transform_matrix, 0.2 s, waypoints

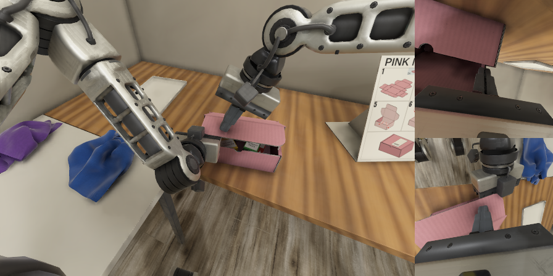R 423 52 170, -2 37 -93, -1 93 37, 0. L 460 114 96, 92 2 -40, -3 100 -3, 2. Base. Head 14 45. Camera 119 20 431, 69 17 -71, 24 -97 0
right matrix: -1.000 -0.007 -0.015 0.423 -0.012 0.928 0.372 0.052 0.012 0.373 -0.928 0.170; gripper: 0.000
left matrix: -0.401 -0.034 0.915 0.460 -0.038 0.999 0.020 0.114 -0.915 -0.027 -0.402 0.096; gripper: 0.002
base: 0.000 0.000 0.000
head: 0.245 0.786

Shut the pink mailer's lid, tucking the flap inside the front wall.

right matrix: -0.997 0.017 -0.074 0.424 -0.012 0.927 0.374 0.039 0.075 0.374 -0.924 0.176
left matrix: -0.408 -0.034 0.913 0.460 -0.040 0.999 0.020 0.113 -0.912 -0.029 -0.409 0.098; gripper: 0.000
